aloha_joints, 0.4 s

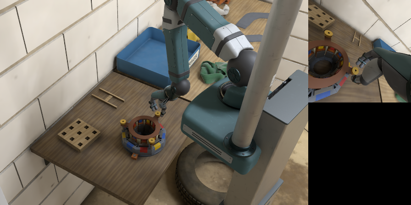R joints 9 68 129 -51 0, 425 -40 114, -5 1 -100, 99 -15 -5, 35, tips 15 22 124, 24 72 125, 6 72 125. Torso joints 921. Base. Camera -300 812 1214, 48 -55 -68, -72 -70 5
[0.151, 1.181, 2.247, -0.883, 0.002, 0.37, 0.015, 0.022, 0.124, 0.024, 0.072, 0.125, 0.006, 0.072, 0.125, 0.921, 0.000, 0.000, 0.000]

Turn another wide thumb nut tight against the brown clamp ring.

[0.151, 1.210, 2.227, -0.890, 0.002, 0.37, 0.015, 0.022, 0.124, 0.025, 0.071, 0.125, 0.006, 0.072, 0.125, 0.921, 0.000, 0.000, 0.000]
